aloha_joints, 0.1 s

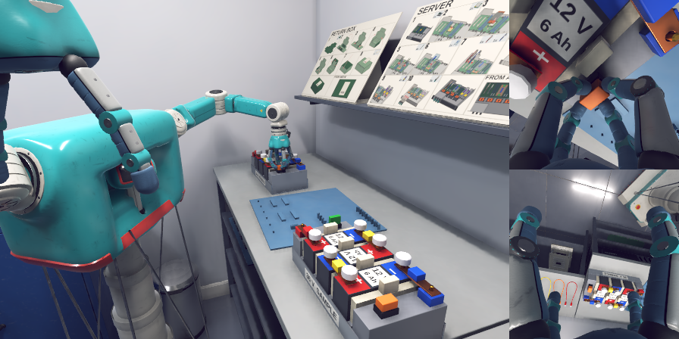R joints 122 88 -86 88 -61 115 121, 387 -419 1275, -1 0 -100, 0 100 0, 126, tips 0 -73 123, 72 0 123, 0 72 123, -72 0 123. L joints 31 98 -35 107 -84 81 53, 372 507 973, 2 0 -100, 85 52 2, 27, tips 0 20 122, 13 0 123, 0 -21 123, -15 0 123. Torso joints 458. Base. Camera 587 -578 1341, -27 91 -32, 96 26 -7
[0.546, 1.702, -0.605, 1.875, -1.460, 1.414, 0.929, 0.22, 0.000, 0.020, 0.122, 0.013, 0.000, 0.123, 0.000, -0.021, 0.123, -0.015, 0.000, 0.123, 2.127, 1.534, -1.507, 1.544, -1.072, 2.014, 2.104, 1.00, 0.000, -0.073, 0.123, 0.072, 0.000, 0.123, 0.000, 0.072, 0.123, -0.072, 0.000, 0.123, 0.458, 0.000, 0.000, 0.000]

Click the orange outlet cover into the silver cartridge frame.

[0.548, 1.702, -0.604, 1.873, -1.462, 1.413, 0.929, 0.25, 0.000, 0.024, 0.122, 0.018, 0.000, 0.122, 0.000, -0.023, 0.122, -0.020, 0.000, 0.122, 2.127, 1.534, -1.507, 1.544, -1.072, 2.014, 2.104, 1.00, 0.000, -0.073, 0.123, 0.072, 0.000, 0.123, 0.000, 0.072, 0.123, -0.072, 0.000, 0.123, 0.458, 0.000, 0.000, 0.000]
